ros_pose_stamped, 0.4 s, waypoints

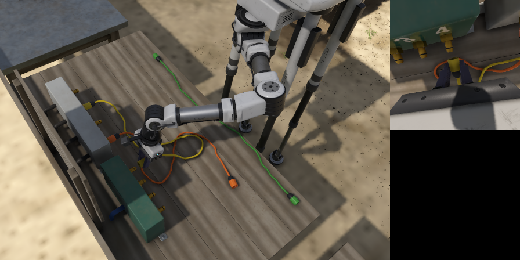R 808 123 71, 25 -1 -97, 0 -100 1, 22. Base. Camera 1081 673 1133, -39 -43 -82, -79 60 6
pose: {position: {x: 0.8079, y: 0.1228, z: 0.0711}, orientation: {x: 0.992, y: 0.003, z: 0.127, w: 0.005}}
gripper: {position: 0.0220}
base: {forward: 0.0000, left: 0.0000, turn_left: 0.000}

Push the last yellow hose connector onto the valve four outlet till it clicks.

pose: {position: {x: 0.8186, y: 0.1237, z: 0.0696}, orientation: {x: 0.992, y: -0.001, z: 0.127, w: 0.006}}
gripper: {position: 0.0000}
base: {forward: -0.0001, left: 0.0000, turn_left: 0.000}
